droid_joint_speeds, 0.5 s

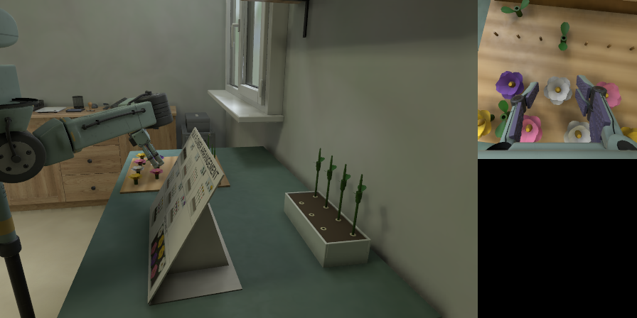R joints -32 99 -99 87 -107 93 113, 490 562 57, 46 5 -88, 11 -99 0, 66. Torso joints 611. Base. Camera 565 -708 465, 20 93 -31, 98 -21 2

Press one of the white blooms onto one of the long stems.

[-0.01, -0.04, -0.04, 0.00, -0.04, -0.04, 0.02, 0.45, 0.000, 0.000, 0.000, 0.000]
